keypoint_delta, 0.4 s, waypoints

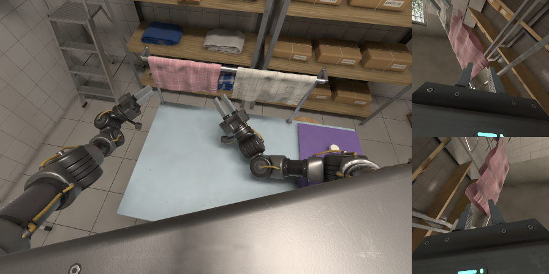R 53 527 463, -55 -41 73, -66 -31 -68, 35. L -217 537 517, 80 -34 50, -42 29 86, 35. Base. Head -12 60. Camera 721, 0 87 50, 100 0 0

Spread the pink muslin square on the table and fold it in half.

R497497516 L511499516500500500500500500 B500500500 E499500
